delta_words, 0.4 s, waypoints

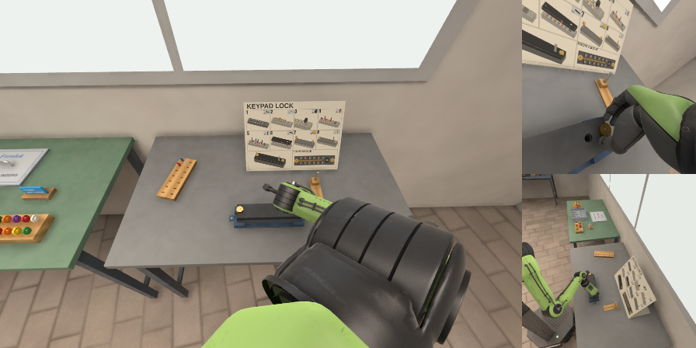R 138 706 407, 0 100 0, 72 0 70, 28, tips 14 24 124, 24 68 125, 6 67 125, -10 42 57. Base. Head -46 52. Camera 786, 0 78 62, 100 0 0

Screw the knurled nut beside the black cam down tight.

R down 1 away 1 tipaway 1 ccw 42 open 3t501500500i500502500m500503500r500499508 B500500500
